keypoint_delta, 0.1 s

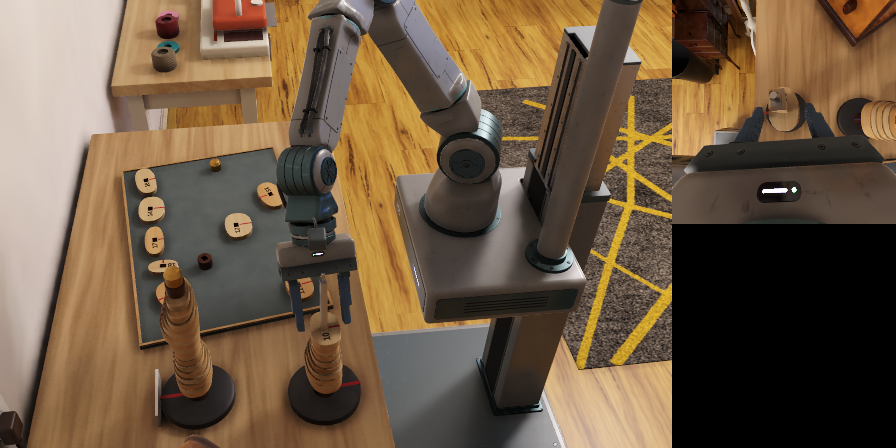R -15 833 703, 11 87 -49, -98 0 -22, 59. Base. Camera 1014, 0 67 74, 100 -1 0

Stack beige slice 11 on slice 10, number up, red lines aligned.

R495480528494512523494511522 B500500500
